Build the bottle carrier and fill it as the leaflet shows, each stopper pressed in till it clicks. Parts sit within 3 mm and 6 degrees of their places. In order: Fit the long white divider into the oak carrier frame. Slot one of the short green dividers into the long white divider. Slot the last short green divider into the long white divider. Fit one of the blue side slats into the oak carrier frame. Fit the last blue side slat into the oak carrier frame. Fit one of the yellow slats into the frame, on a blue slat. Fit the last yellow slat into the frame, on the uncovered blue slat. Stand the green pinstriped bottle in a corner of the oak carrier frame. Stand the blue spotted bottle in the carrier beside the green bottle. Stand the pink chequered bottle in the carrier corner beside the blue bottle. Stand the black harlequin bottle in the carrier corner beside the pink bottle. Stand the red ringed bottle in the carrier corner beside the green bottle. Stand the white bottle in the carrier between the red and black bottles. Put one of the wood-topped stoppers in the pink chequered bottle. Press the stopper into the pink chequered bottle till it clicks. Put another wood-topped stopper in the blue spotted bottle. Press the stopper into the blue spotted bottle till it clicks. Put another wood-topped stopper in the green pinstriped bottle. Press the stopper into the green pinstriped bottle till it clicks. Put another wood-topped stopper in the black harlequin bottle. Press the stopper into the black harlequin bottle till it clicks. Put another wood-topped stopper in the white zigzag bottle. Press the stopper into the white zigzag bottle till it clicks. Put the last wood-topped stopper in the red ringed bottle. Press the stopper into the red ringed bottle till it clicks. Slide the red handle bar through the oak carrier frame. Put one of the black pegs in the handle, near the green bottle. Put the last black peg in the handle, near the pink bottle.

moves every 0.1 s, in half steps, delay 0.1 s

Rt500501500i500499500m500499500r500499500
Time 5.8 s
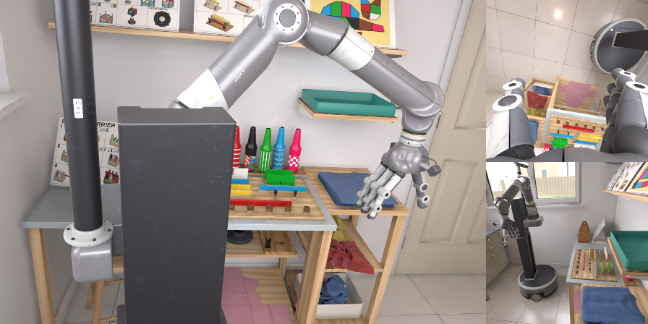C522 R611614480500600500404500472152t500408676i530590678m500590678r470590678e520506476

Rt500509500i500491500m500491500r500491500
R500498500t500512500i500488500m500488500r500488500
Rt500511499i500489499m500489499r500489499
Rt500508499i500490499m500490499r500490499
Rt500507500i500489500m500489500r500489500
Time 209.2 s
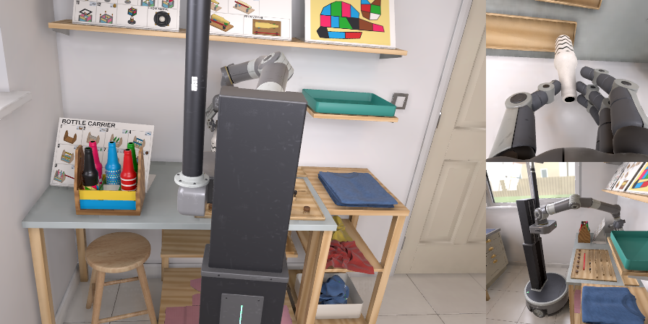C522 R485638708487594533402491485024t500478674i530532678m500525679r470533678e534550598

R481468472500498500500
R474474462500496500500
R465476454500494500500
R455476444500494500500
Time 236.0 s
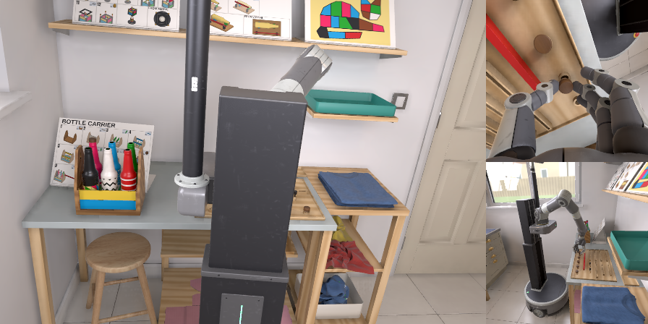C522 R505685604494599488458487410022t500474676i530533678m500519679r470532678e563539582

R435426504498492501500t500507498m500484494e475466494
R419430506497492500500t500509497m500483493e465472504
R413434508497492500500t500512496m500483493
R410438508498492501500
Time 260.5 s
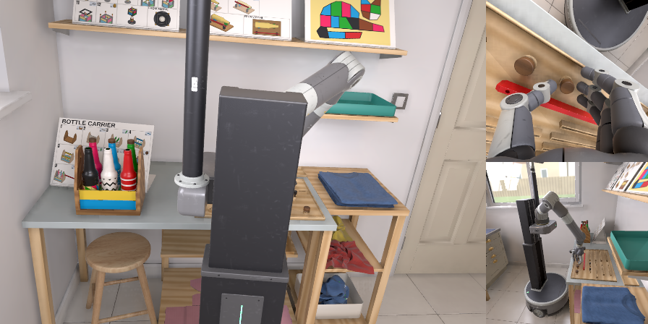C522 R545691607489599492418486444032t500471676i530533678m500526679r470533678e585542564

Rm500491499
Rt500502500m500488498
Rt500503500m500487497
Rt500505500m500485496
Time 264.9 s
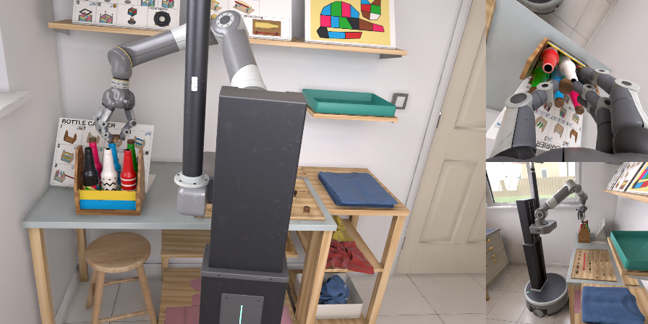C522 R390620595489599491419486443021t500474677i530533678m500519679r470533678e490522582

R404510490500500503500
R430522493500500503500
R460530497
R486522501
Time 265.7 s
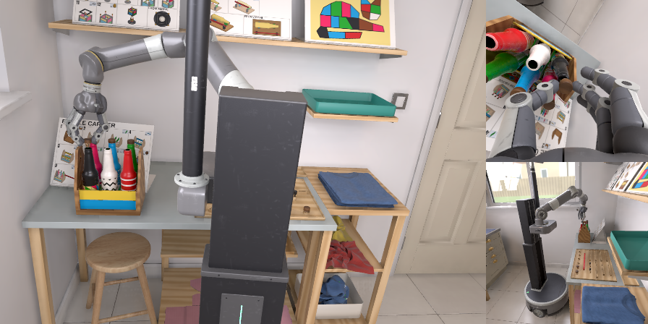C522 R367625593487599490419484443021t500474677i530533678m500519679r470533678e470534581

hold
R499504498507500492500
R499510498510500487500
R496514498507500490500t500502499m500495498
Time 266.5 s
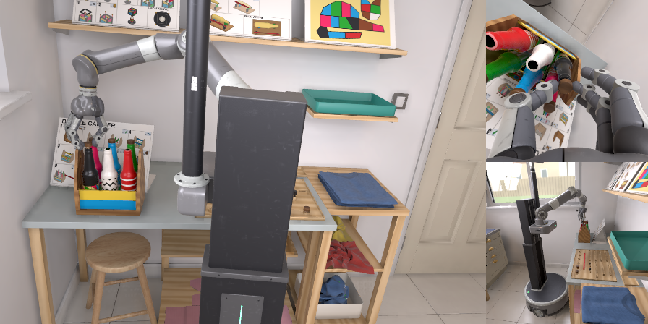C522 R367629593494600495418492443022t500473676i530533678m500518679r470533678e465535578

R500506500t500512495m500483493
hold
hold
hold
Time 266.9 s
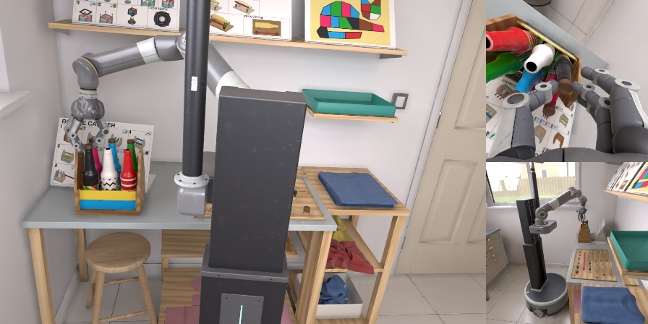C522 R367631593494600495418492443021t500473675i530533678m500517679r470533678e465535579

Rt500502501m500498500
Rt500501500m500499500
Rt500499500i500501500m500501500r500501500
Rt500498499i500503500m500501499r500503500
R500498500t500497499i500504500m500502499r500504500
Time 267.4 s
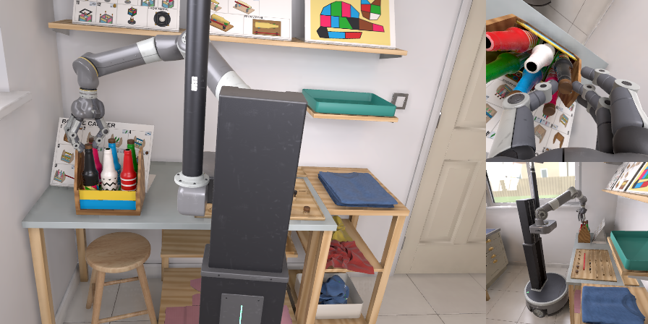C522 R367631593494600495418492443024t500472676i530533678m500519679r470533678e465535579

Rt500496500i500504500m500503500r500504500
R500492500t500497500i500501500m500503500r500501500
R501484502i500497500r500497500
R505476504500498503500i500496500m500505500r500496500
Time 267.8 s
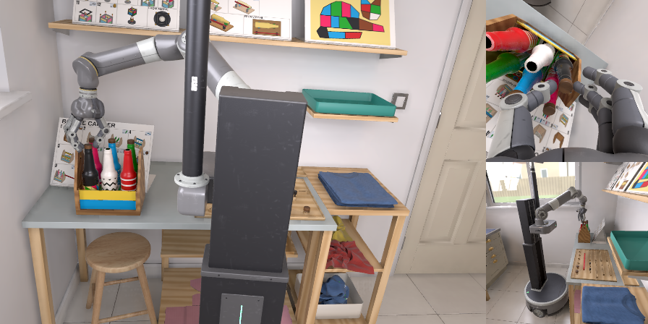C522 R367630593494600495418492443030t500468675i530537678m500522679r470537678e465535579

R513474508498498504500t500498500m500511499
R528482517495500506500t500498501
R537494525494500509500
R531508521494498509500m500502500e546504528
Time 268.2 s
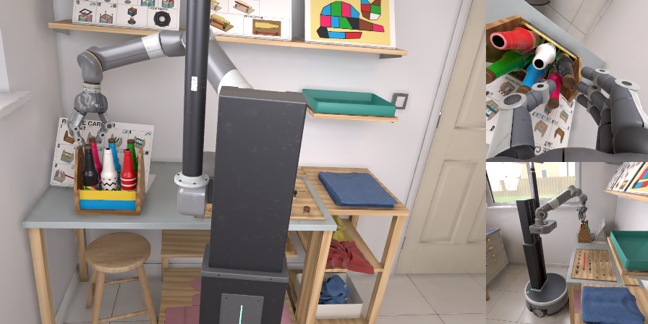C522 R370625595491599494419489442040t500467675i530533678m500530678r470533678e470532580

R518516514t500499500e526512521
R506522505498500501500
R500524500
R503530500m500501501
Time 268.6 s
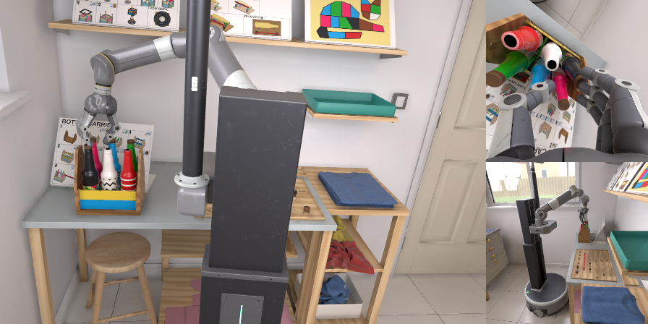C522 R374628598486599491420483442043t500465676i530533678m500532677r470533678e477533584

R504538502
R503538500
Rm500501504
R501534502
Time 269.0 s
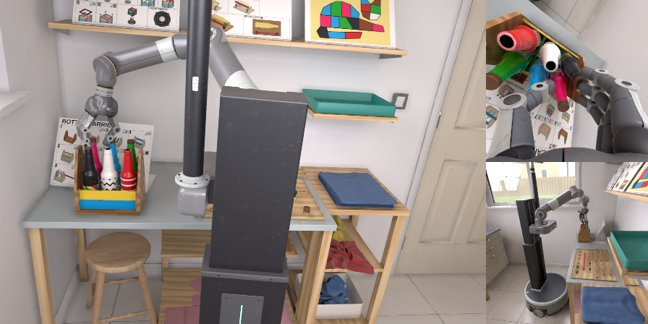C522 R374629598483598490421481442044t500465676i530533678m500533675r470533678e478534585

Rm500501505
hold
R503530500m500500506
R503510500
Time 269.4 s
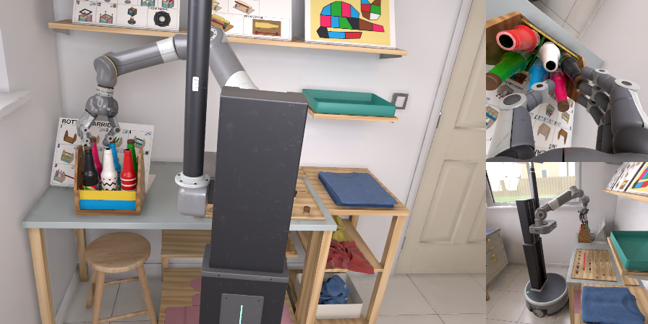C522 R374629598483598489421480442044t500465676i530533678m500533676r470533678e478534585

R503488500
R504466499502502493500m500500503
R516448498504504495500
R553460500503508498500m500499498e545458493
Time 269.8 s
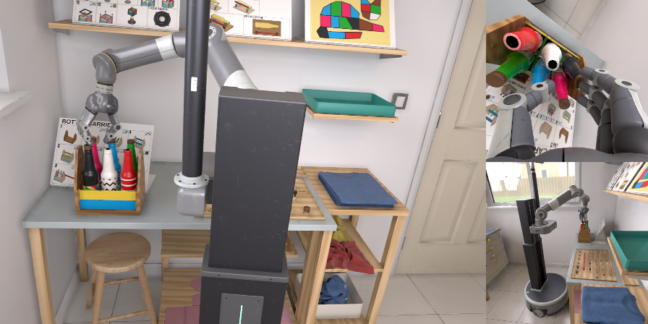C522 R375625598485598490420482443045t500465676i530533678m500533681r470533678e479531584

R589486505502514499500m500499497e576456500
R606508510500514497500e586458500
R608518506500512497500e583464497
R606524505500512497500e581470494
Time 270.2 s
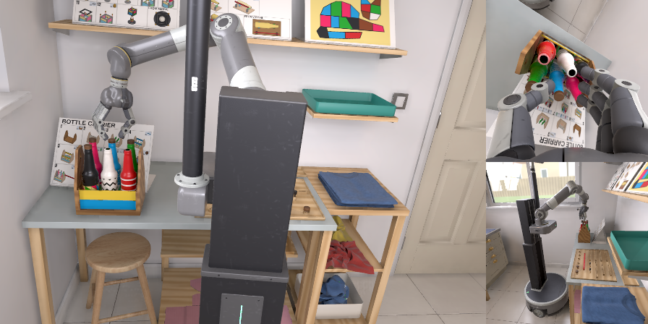C522 R392621599486599493415484450043t500465676i530533678m500532679r470533678e493522582

R608526506499512498500
R606528507499512498500
R603530507499510498500
R602530505499510498500
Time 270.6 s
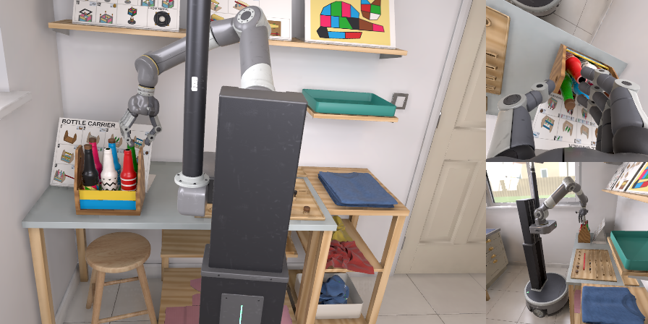C522 R416627600486599495411485458044t500465676i530533678m500532678r470533678e511515580

R605530506500510500500
R605530506500510500500e569490482
R605530506499508498500
R605532506499508498500
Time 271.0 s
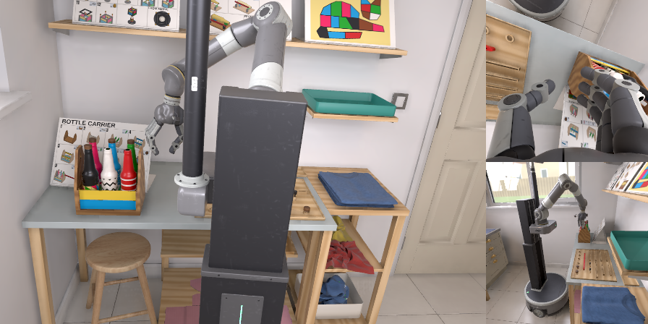C522 R439633602485599496408485465044t500465676i530533678m500532678r470533678e527511575

R603532507499510498500
R603532507499510498500
R605532506499508498500
R603532507502508499500
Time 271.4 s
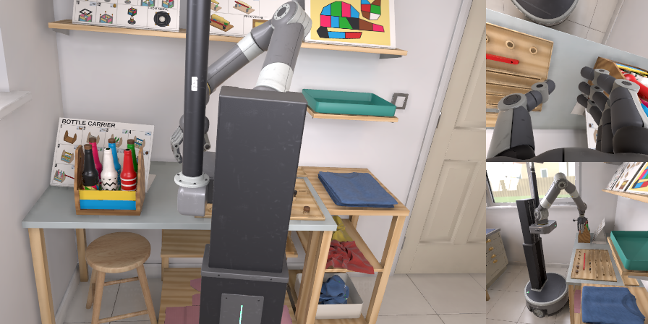C522 R462641603485599496405485472044t500465676i530533678m500532678r470533678e540510570

R603534507502508499500e556506475
R602532505499510498500
R605532506499510498500
R605532506500508500500
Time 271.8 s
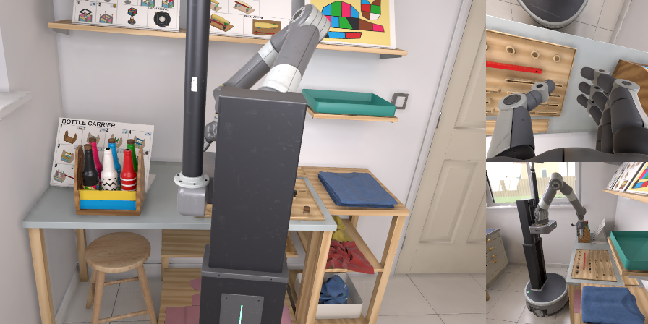C522 R485648604485599497404485478044t500465676i530533678m500532678r470533678e553511564

R602534505502508499500
R603534507500510497500
R603532507499510498500
R603532507500508500500e553524474
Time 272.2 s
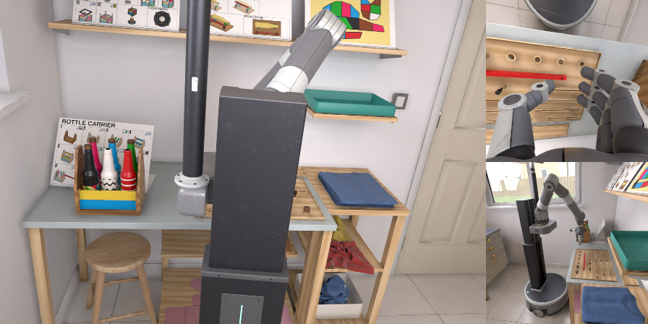C522 R509655605485599498402485484044t500465676i530533678m500532678r470533678e564513558

R604534504502508499500e552526476
R602534505500510497500
R600536507500510497500
R600538507499510498500
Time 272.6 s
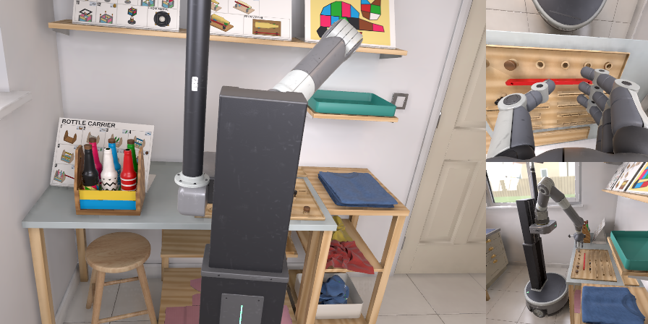C522 R532663607485599499402485491044t500465676i530533678m500532678r470533678e576519553

R602540505500510500500
R599544505502510499500
R592550505500510497500e540548490
R571554504500508497500e533548497
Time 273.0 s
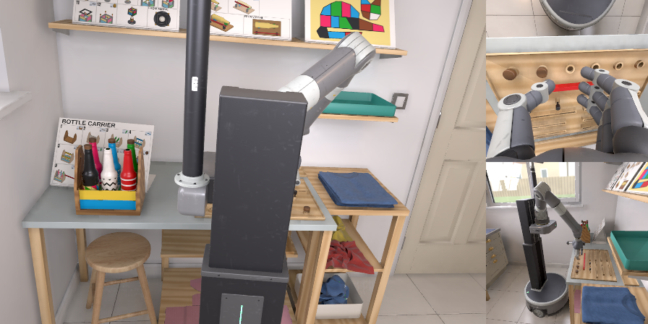C522 R554672608485599500401485499044t500465676i530533678m500532678r470533678e586527548

R547554502502508499500e520540507
R524534502
R506512501
hold
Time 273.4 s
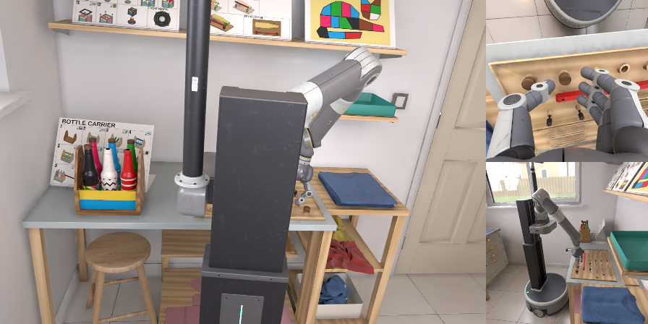C522 R566683609485599501401485504044t500465676i530533678m500532678r470533678e592537548

hold
hold
hold
R497516500497502500500
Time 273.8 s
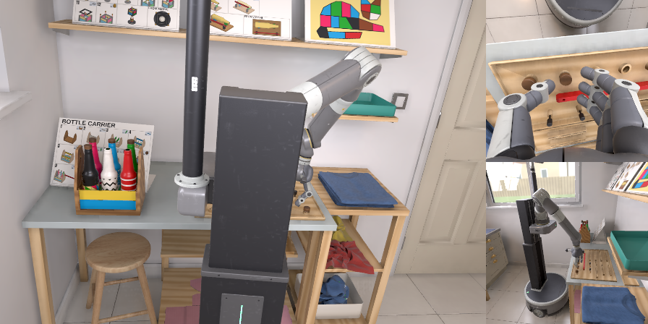C522 R566683609486599502401486504044t500465676i530533678m500532678r470533678e591536549

R496530501
R498534501
R498530501
R499518498
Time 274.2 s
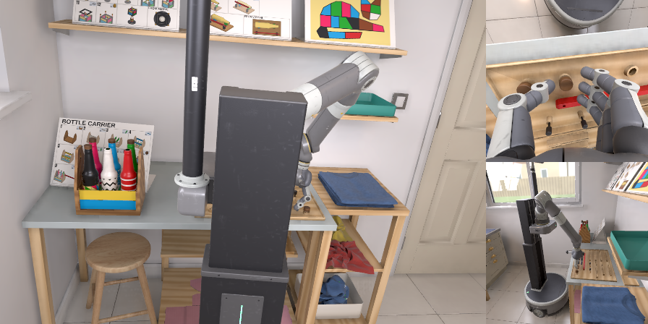C522 R565689609486599500401486505044t500465676i530533678m500532678r470533678e591540552

hold
R500500500
hold
Rt500510500m500490500
Rm500490501
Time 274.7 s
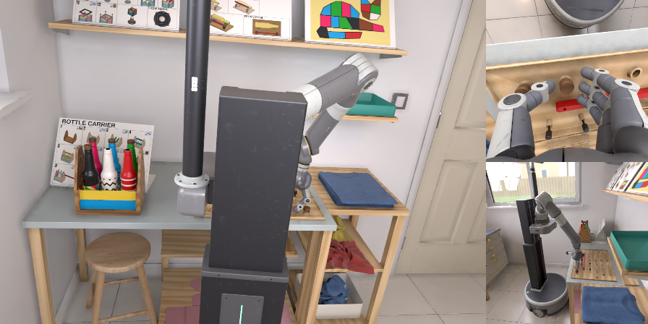C522 R565691609486599501401486505044t500465676i530533678m500532678r470533678e592542553

Rm500490501
Rm500489499
Rm500491499
Rt500502500m500488498
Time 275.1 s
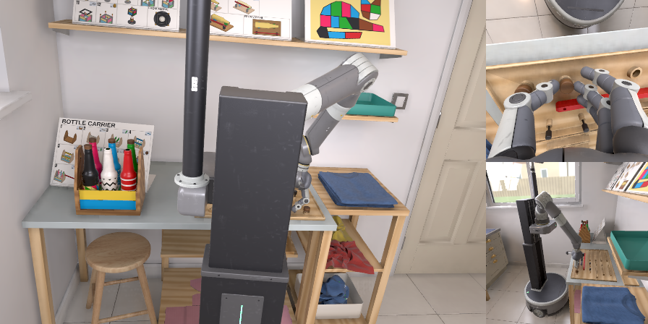C522 R565691609486599501401486505024t500474676i530533678m500521679r470533678e592542553

Rt500503500m500487497
Rt500505499m500485496
Rt500508499m500484494
Rt500510498m500483493
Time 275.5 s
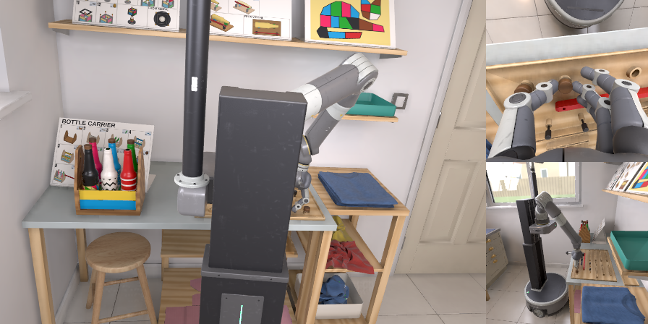C522 R565690609486599501401486505022t500473677i530533678m500518680r470533678e591542553

Rt500512497m500483493
hold
hold
R500492500
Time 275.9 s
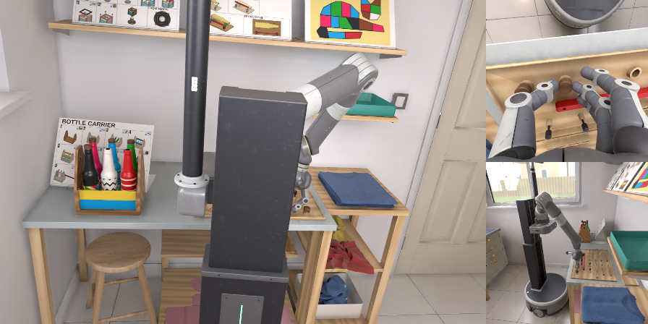C522 R565690609486599501401486505021t500474677i530533678m500518679r470533678e591542553

R500480500
R494460499500502500500
R486444498500506500500
R456438495500514500500
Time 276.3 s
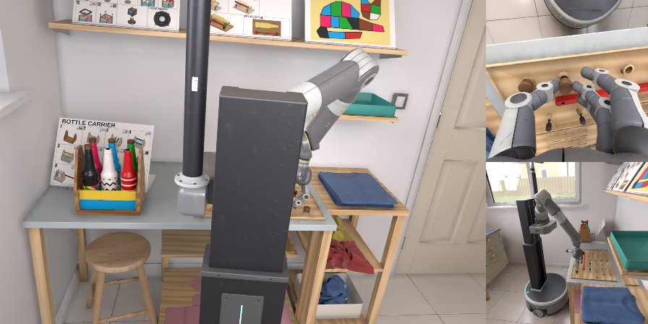C522 R564684609486599501401486506021t500474677i530533678m500518679r470533678e591538551

R430440493500520500500e462440499
R412446494500520500500e455444507
R408452492498520501500
R406456491498520501500
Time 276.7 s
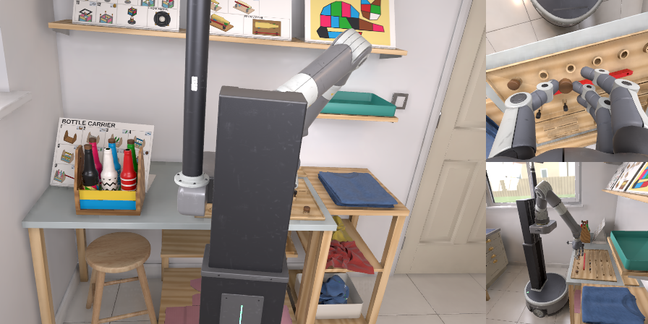C522 R548671607487599503403486520021t500474677i530533678m500518679r470533678e582525551

R403460491498520501500
R403464491498518501500
R403464491500518500500
R401466492501518502500
